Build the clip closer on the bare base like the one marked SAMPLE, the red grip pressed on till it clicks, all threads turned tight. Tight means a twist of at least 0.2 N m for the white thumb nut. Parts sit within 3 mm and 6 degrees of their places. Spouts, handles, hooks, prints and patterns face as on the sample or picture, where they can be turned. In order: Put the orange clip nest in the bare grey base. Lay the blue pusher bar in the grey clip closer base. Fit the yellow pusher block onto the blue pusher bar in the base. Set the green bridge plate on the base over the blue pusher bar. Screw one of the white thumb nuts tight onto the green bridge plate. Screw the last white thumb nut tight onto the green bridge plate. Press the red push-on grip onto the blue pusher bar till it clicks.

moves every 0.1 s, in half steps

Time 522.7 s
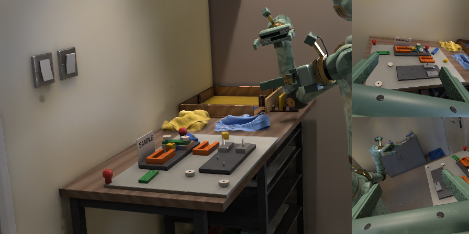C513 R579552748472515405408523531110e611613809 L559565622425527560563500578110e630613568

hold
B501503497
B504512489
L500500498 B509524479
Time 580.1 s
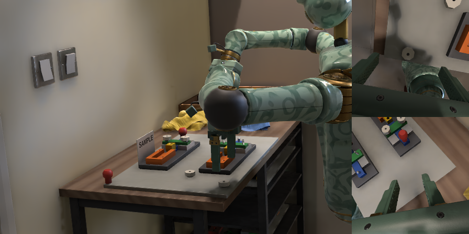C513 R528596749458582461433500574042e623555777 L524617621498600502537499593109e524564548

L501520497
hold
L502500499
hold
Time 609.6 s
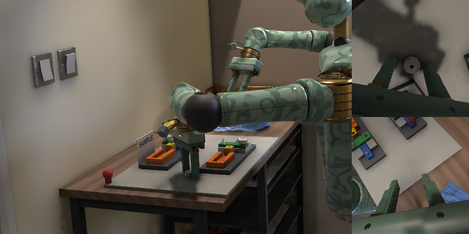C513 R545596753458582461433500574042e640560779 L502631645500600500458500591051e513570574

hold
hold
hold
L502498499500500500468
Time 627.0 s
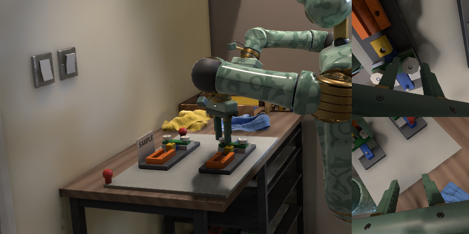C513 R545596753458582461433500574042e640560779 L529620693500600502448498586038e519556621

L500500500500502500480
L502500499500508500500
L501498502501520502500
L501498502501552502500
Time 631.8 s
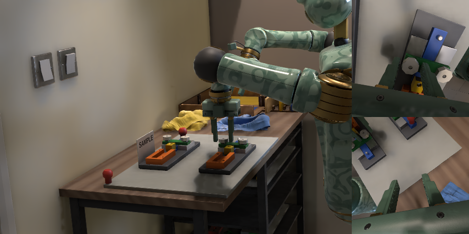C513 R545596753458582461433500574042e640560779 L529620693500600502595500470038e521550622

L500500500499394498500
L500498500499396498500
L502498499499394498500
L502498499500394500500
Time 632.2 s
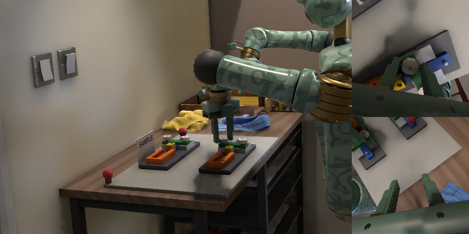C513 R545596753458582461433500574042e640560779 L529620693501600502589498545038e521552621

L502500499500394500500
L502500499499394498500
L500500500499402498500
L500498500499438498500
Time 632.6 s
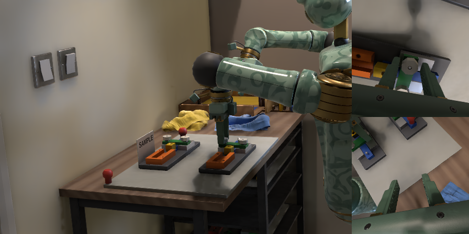C513 R545596753458582461433500574042e640560779 L529620693500600502534498594038e520553621

L502498499499476498500
hold
hold
L499498498500508500480
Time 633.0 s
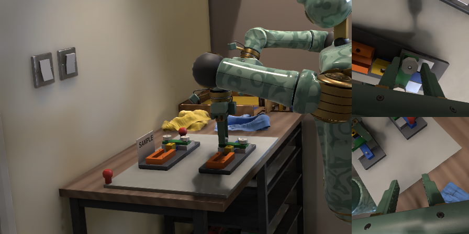C513 R545596753458582461433500574042e640560779 L529620693501600502525498597038e520553621

L499498498501520502500
L500498500501554502500
L502500499501588502500
L502500499501604502500
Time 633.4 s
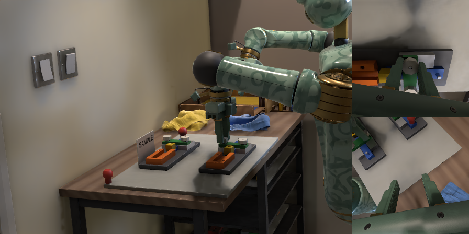C513 R545596753458582461433500574042e640560779 L528620693501600502565498576026e520552621

L502500499501608504500
L502500499503610503500
L502500499503610503500
L502500499501608502500
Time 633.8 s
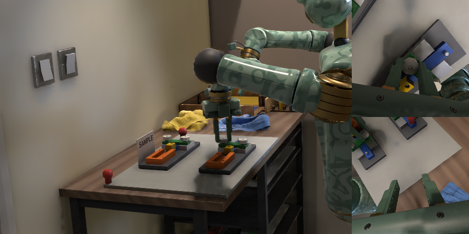C513 R545596753458582461433500574042e640560779 L529620693501600502599499516026e521551621

L500500500501608502500
L500500500503608503500
L500500500503608503500
L500500500503608503500
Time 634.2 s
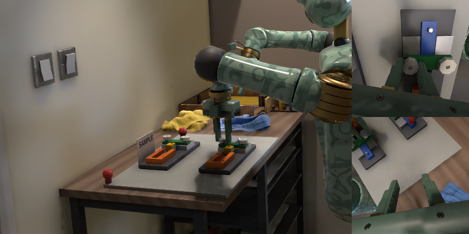C513 R545596753458582461433500574042e640560779 L529620693501600501575500434026e521550622

L500498500503608503500
L500498500503610503500
L500498500500492500500
hold
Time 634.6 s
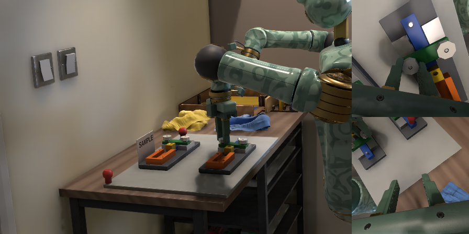C513 R545596753458582461433500574042e640560779 L529620693501600501554500416026e522549622

hold
hold
L502498499500496500490
L502498499500498500500
L502498499500508500500
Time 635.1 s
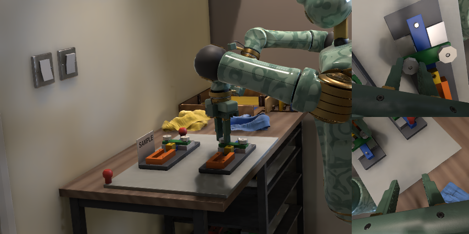C513 R545596753458582461433500574042e640560779 L529620693501600501556500417026e522549622

L502498499500522500500
L502498499500522500500
hold
L500500500500506500500
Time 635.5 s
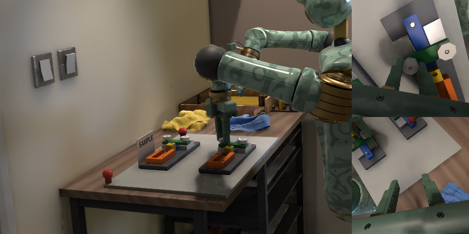C513 R545596753458582461433500574042e640560779 L529620693501600501548500412026e522549622

hold
hold
hold
L502498499500502500515
hold
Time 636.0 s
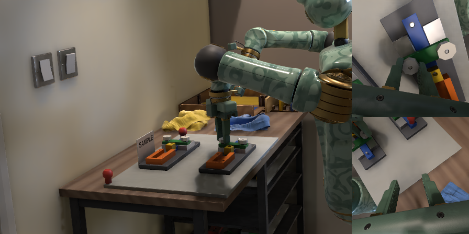C513 R545596753458582461433500574042e640560779 L529620693501600501547500412029e522549622

hold
L499500498500502500500
hold
hold
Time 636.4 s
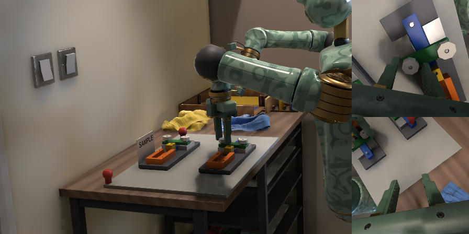C513 R545596753458582461433500574042e640560779 L529620693501600501546500411041e522549622

hold
L502482499500496500512
L499464498501492497500
L494454494504482494500
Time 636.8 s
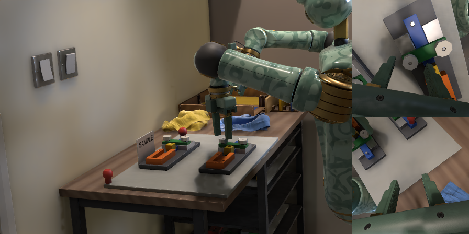C513 R545596753458582461433500574042e640560779 L528616693502600502550500413053e522547622

L483456487507470489500
L454470466510458486500
L423486447514452484500
L408496435516450486500
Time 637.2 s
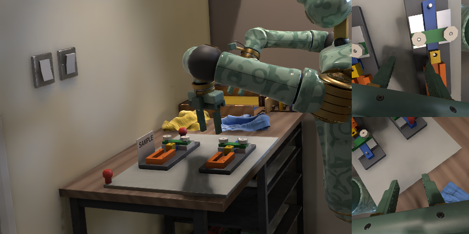C513 R545596753458582461433500574042e640560779 L519611686510599510571501429053e517547609

L404498435517452488500
L404500435517452489500
L402498436517452489500
L402498436518452491500
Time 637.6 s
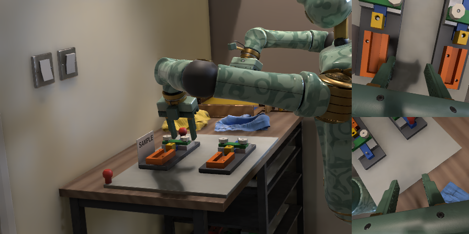C513 R545596753458582461433500574042e640560779 L496610671511595529593500463053e513553588

L400498436519452493500
L400500434519452495500
L398498435521452499500
L398498435520452501500
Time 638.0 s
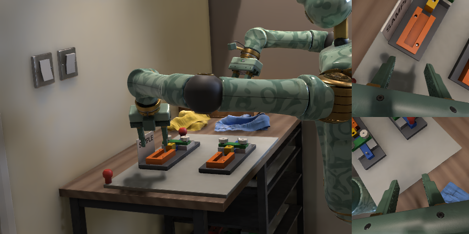C513 R545596753458582461433500574042e640560779 L474610657501589545600500497053e514559573

L397498433520452501500
L395496434520452503500
L398500435521452505500
L416506450517458506500
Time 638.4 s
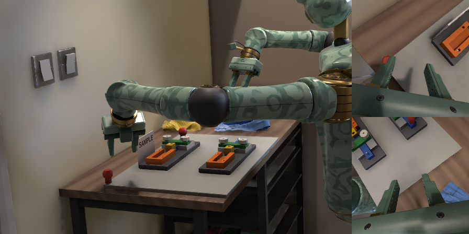C513 R545596753458582461433500574042e640560779 L453611642482582555595500532053e516565564

L438516469515466505500
L463524492510476503500
L482528504505484502500
L496518508503492503500
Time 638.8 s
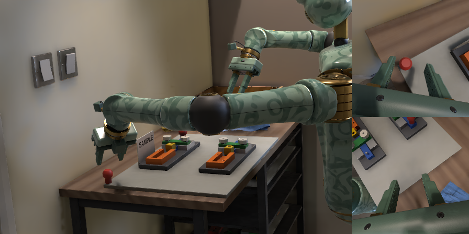C513 R545596753458582461433500574042e640560779 L445616641471578556589499546053e516569563

hold
hold
hold
L497512499500498500500
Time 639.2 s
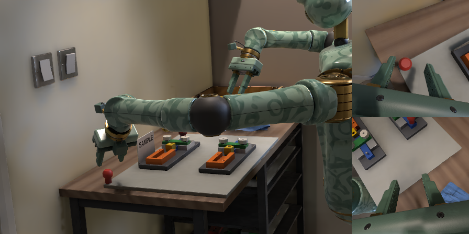C513 R545596753458582461433500574042e640560779 L446616641470577556588500547053e516570562

L495524498
L492534501498498501500
L491534505e495508515
L492532507
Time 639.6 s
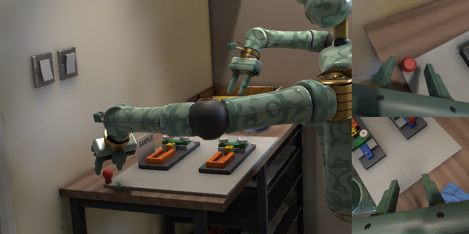C513 R545596753458582461433500574042e640560779 L444623641470578555588500548053e516572564

L494526506
L498520507
L499514504
L499506503
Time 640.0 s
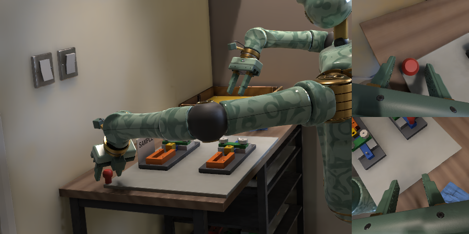C513 R545596753458582461433500574042e640560779 L443627642469578555588500548053e515574566

hold
hold
hold
L502498499500500500460
L502498499500500500460
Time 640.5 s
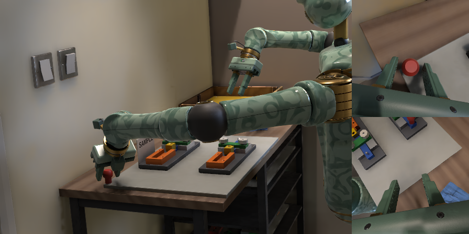C513 R545596753458582461433500574042e640560779 L443627643469578555588500548030e515574567

L502498499500500500460
L500500500500500500490
L500500500501500502490
L502500499501500502490
hold
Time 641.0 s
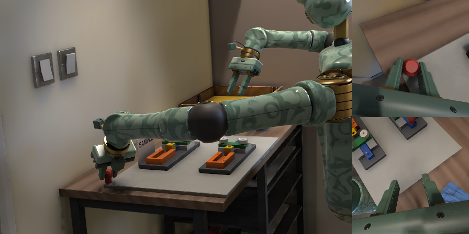C513 R545596753458582461433500574042e640560779 L443627643469577555588501548027e515574566

hold
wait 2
L502482495
L508462493500498500500
L515440501500502500500
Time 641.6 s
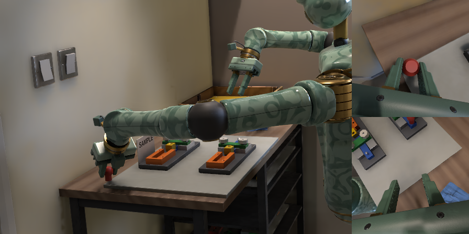C513 R545596753458582461433500574042e640560779 L443625642469577555588501548027e515572565

L528434513500506500500
L559448538500510500500
L591470556500510500500
L607482565500510500500
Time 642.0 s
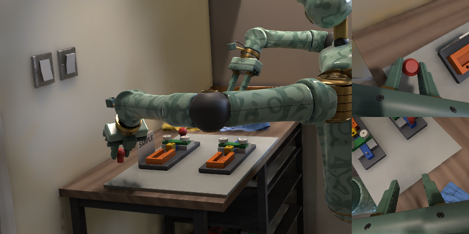C513 R545596753458582461433500574042e640560779 L455614649471577557590501544027e517567562

L610486569500512500500
L610490569499512498500
L608490569501510497500e494480524
L608488569502510499500
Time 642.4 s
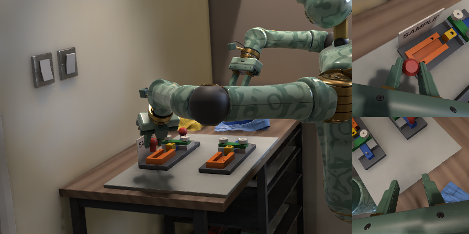C513 R545596753458582461433500574042e640560779 L477611664476577559593501537027e516563564

L609488567500512500500
L609490567500512500500
L607490567500510500500
L607488567500510500500
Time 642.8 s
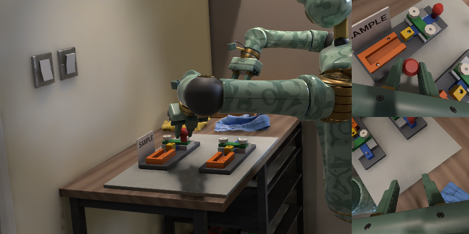C513 R545596753458582461433500574042e640560779 L500609679480577560595502530027e514560573

L607488567500510500500e491480569
L607490567502510499500e495482579
L607490567502510499500e499484585
L607490567500512500500e503486590
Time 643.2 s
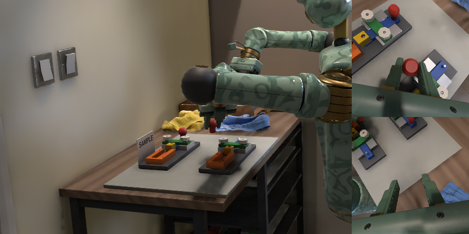C513 R545596753458582461433500574042e640560779 L522607693484577562597501523027e513556590

L602494565500512500500e511486594
L580512550500508500500e508506574
L555530533502506499500e506518551
L528540513501506497500
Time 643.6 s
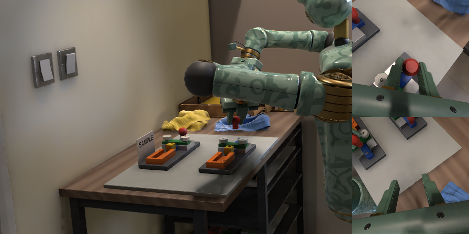C513 R545596753458582461433500574042e640560779 L540610705488577563599502517027e514557606

L510534503
L502522499500502500500
hold
hold
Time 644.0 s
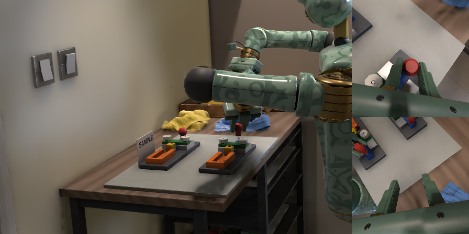C513 R545596753458582461433500574042e640560779 L541615705490577563599501515027e514560607

hold
hold
L499504498498500501500
L499508498497500499500
L500510500497500499500
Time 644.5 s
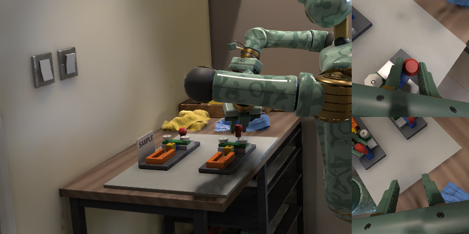C513 R545596753458582461433500574042e640560779 L541616705490577562599501515027e514560607

L502508499
L502508499
L502508499
L500510500
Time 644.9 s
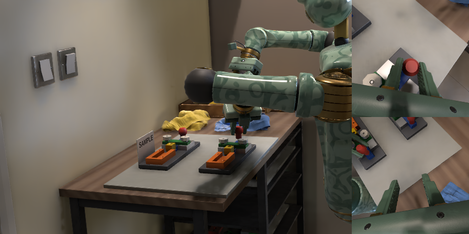C513 R545596752458582461433500574042e640560779 L541617705490578562599501515027e514561608

L500514500
L500512500
L501508497
hold
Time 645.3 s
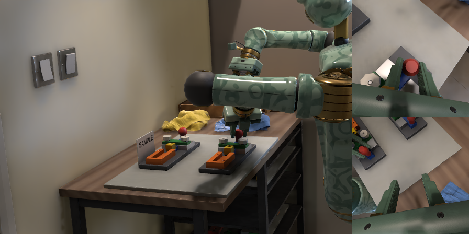C513 R545596753458582461433500574042e640560779 L541620705490578562599501515027e514563608

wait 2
L500506500
L500510500
L501514497
L501518497
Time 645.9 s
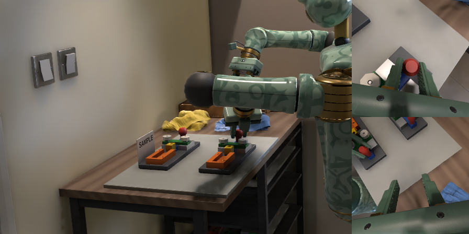C513 R546596752458582461433500574042e640560779 L541620705489577563599501515027e514563608

L501522497
L501526497
L501530497
L501534497
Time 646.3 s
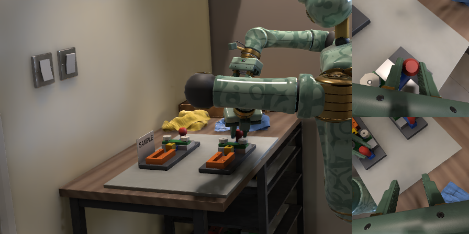C513 R546596752458582461433500574042e640560779 L541620705489576564599502515027e514564607

hold
L499534498
hold
hold
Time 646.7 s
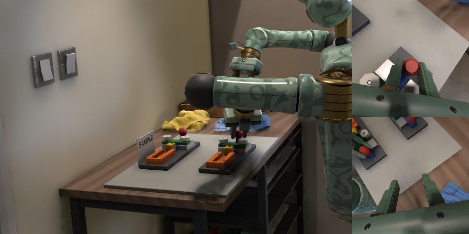C513 R546596752458582461433500574042e640560779 L541620705489576564599502515027e514564607

L499518498
L499504498
L500498500
L500496500
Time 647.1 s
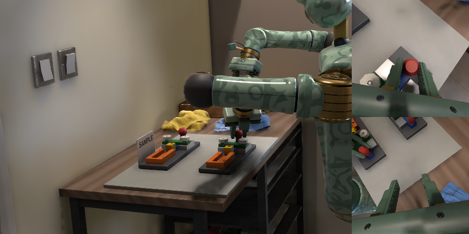C513 R545596753458582461433500574042e640560779 L541620705490578562599500515027e514564608

L499494498
hold
hold
hold
L502498499500500500500
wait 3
L502498499500500500500
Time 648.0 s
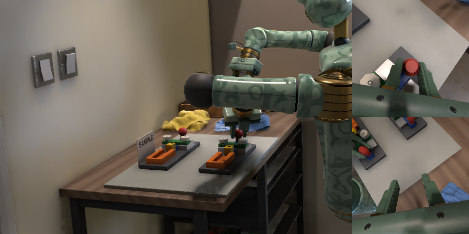C513 R545596753458582461433500574042e640560779 L541620705491578562599500515027e514564608

hold
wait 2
L502500499500500500522
hold
L499500498
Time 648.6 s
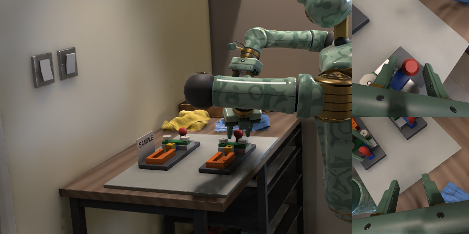C513 R545596753458582461433500574042e640560779 L541620705491577563599500515049e514564608

hold
hold
hold
L500484500498498501500
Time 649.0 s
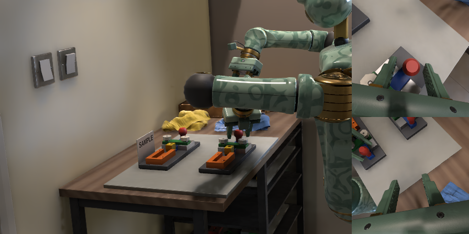C513 R545596753458582461433500574042e640560779 L541620705491578562599500515049e514564607

L500468500500498500500
L499452498
L500438494
L503428484
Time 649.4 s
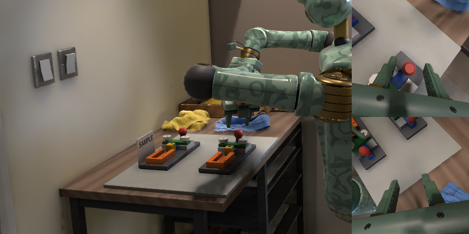C513 R545596753458582461433500574042e640560779 L540608705490577563599499516049e514558606

L504426475
L505432473
L504444475
L503458480
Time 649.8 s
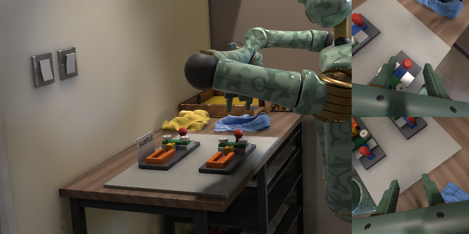C513 R545596753458582461433500574042e640560779 L541595699490577563599499516049e515550600

L503470484
L504484492
L501494497
hold
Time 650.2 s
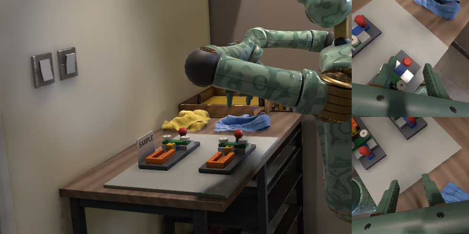C513 R545596753458582461433500574042e640560779 L542592698491577563599499516049e515548598

hold
hold
hold
hold
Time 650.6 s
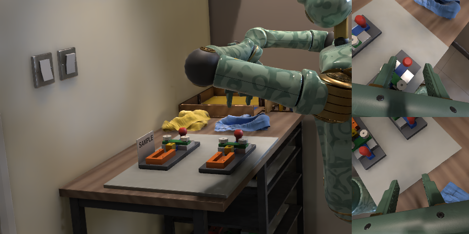C513 R545596753458582461433500574042e640560779 L542592698491577563599499516049e515548598

hold
hold
hold
hold
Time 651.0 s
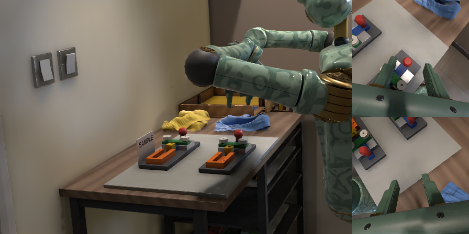C513 R545596753458582461433500574042e640560779 L542592698491577563599499516049e515548598

done
